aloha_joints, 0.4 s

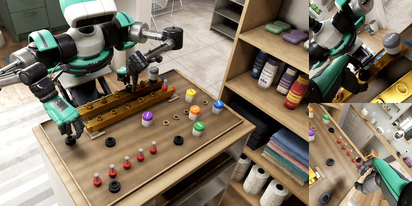R joints 111 67 -66 97 89 -82 11, 581 -299 1022, 0 0 -100, 94 35 0, 28, tips 15 25 124, 24 68 125, 6 68 126, -10 40 66, -21 39 59. L joints 117 25 -86 93 136 -112 -108, 402 50 948, 0 0 -100, 99 -12 0, 51, tips 15 -14 124, 24 -80 126, 6 -80 125, -10 -40 65, -21 -40 57. Torso joints 130. Base. Camera 1216 -487 1707, -57 49 -66, 60 80 6
[2.051, 0.432, -1.504, 1.627, 2.370, -1.960, -1.883, 0.53, 0.015, -0.014, 0.124, 0.024, -0.080, 0.126, 0.006, -0.080, 0.125, -0.010, -0.040, 0.065, -0.021, -0.040, 0.057, 1.937, 1.164, -1.150, 1.697, 1.547, -1.425, 0.184, 0.29, 0.015, 0.025, 0.124, 0.024, 0.068, 0.125, 0.006, 0.068, 0.126, -0.010, 0.040, 0.066, -0.021, 0.039, 0.059, 0.130, 0.000, 0.000, 0.000]

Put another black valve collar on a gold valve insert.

[2.102, 0.451, -1.497, 1.529, 2.432, -1.937, -1.756, 0.56, 0.015, -0.012, 0.124, 0.024, -0.081, 0.126, 0.007, -0.081, 0.125, -0.010, -0.040, 0.066, -0.022, -0.040, 0.059, 1.934, 1.165, -1.151, 1.698, 1.546, -1.422, 0.184, 0.28, 0.015, 0.026, 0.124, 0.024, 0.068, 0.125, 0.006, 0.068, 0.126, -0.010, 0.040, 0.066, -0.021, 0.039, 0.059, 0.131, 0.000, 0.000, 0.000]
